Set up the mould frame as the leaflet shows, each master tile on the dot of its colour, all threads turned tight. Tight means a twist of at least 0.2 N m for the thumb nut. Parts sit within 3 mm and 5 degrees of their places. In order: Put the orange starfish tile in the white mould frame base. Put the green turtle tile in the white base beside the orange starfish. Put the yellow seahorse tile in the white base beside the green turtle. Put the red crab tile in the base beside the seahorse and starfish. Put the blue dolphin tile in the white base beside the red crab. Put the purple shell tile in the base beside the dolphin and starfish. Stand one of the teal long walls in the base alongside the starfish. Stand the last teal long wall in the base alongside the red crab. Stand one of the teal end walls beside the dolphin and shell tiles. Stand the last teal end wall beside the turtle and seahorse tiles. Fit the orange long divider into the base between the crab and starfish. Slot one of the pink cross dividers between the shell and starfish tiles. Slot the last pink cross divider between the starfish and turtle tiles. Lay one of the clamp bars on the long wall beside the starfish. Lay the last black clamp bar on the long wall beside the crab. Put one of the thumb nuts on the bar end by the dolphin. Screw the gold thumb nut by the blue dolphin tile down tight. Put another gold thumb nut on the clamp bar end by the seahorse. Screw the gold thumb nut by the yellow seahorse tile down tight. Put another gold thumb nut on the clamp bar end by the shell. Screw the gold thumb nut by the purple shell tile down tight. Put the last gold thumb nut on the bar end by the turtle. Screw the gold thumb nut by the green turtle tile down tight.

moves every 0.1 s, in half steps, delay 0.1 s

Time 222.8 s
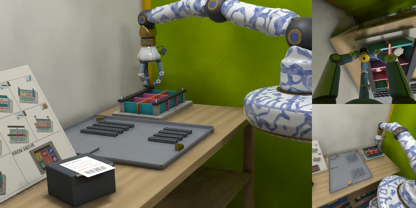C513 R492602751500600500524500403021t500481646i517510646m485509646e554529701

R496504498499608497500i489495495m510496495
R496504498499612497500
R498504499499610497500
R498504499501610498500
R496504498500610500500
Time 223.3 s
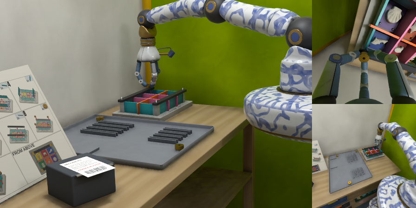C513 R492602752500600500432500426021t500481646i517510646m485510646e553529699

R497504497500612500500
R497504497498612499500
R495504496499612497500
R495504497499610497500
R495504496501610498500
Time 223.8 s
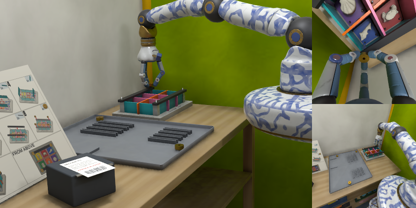C513 R492602752500600500401500517021t500481646i516510646m485510646e552528698

R495504496500608500500t499508497i490496496m511494495
R495504497500610500500t499508497m510495496
R495504497498610499500
R495504497499610497500
R495504497501610498500
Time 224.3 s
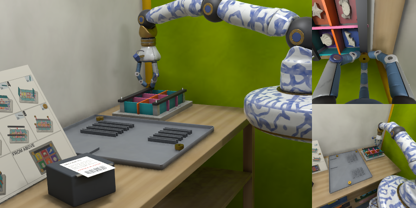C513 R493602751500600499460501592021t500482646i515512646m484510646e550528696

R493504497501610498500t499506497i491493495m512494494
R495504497500610500500
R495504497500610500500t499506497m511494495
R495504497501610498500
R495504497499610497500t499506497m511494494
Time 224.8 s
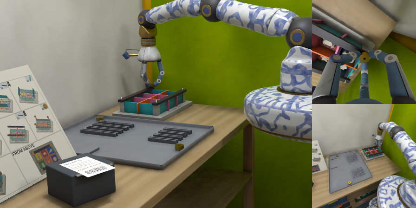C513 R493602751500600500555500584021t500482645i517511646m485511646e549528695

R495504497500610500500
R495504497500610500500
R495504497501610498500
R494504499499612497500t499506498i488495495m511493495
R495504497499602497500
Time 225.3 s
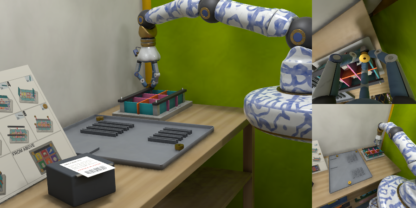C513 R492602751500600500600500500021t500482645i518510646m486511645e547528693

R495504497500566500500
R496504498500526500500
R496504498t499506497m509493495
hold
Rt499505498i491497496m507495496
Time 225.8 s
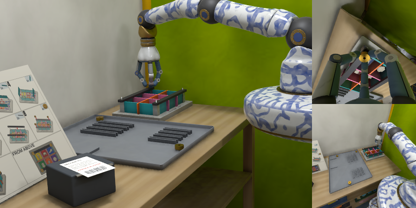C513 R492602751500600500592500461021t500482646i518510646m486510646e547529693

Rt500502500i497499499m503498499
Rt500499500i501500500m500501500
Rt500499500i501501500m499501500
Rt500498500i501501500m498501500
Rt500498500i501501500m498501500
Rt500496500i503502500m496502500
hold
Rm496502500
Rt500498500i500500499m496501500
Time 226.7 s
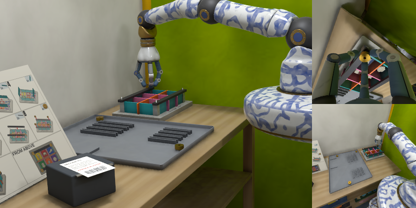C513 R492602751500600499592500462031t500476646i522513647m482513646e547529693

Ri499500500
R497502501
R498502504500494500500
R499502502500456500500
R497502501500416500500m499499501
